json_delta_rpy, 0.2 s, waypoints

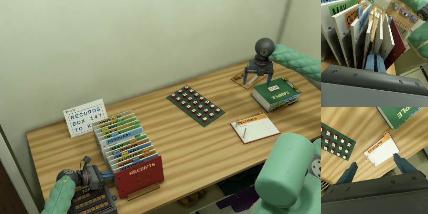R 549 -571 258, 0 0 -100, -75 -66 0, 102. L 691 218 103, -35 -88 -34, -93 29 21, 5. Base. Camera -101 680 1388, 52 -49 -70, -68 -73 -1

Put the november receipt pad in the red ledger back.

{"right": {"position": {"x": 0.5, "y": 0.1, "z": -0.3}}, "left": {"position": {"x": 2.6, "y": -0.2, "z": 17.0}, "rotation": {"roll": 0.0, "pitch": 0.0, "yaw": 0.1}, "grip": 0.00}, "base": {"forward": 0.1, "left": 0.1, "turn_left": 0.0}}
